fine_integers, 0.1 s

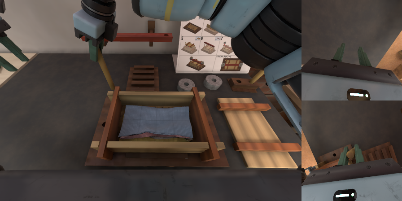R 535 172 222, 7 44 -90, 98 -18 -1, 19. L 509 416 212, -1 -1 -100, -100 2 1, 40. Base. Head 0 55. Camera 228 0 407, 57 0 -82, 0 -100 0
53533,17206,22207,-21475,-17936,-4913,1900,50941,41630,21232,21940,-22307,-17,4043,0,0,0,-9,9593

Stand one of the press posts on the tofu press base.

52213,19242,22153,-21474,-17944,-4923,0,50936,41625,21253,21940,-22307,-5,4043,-1,-1,0,-18,9590
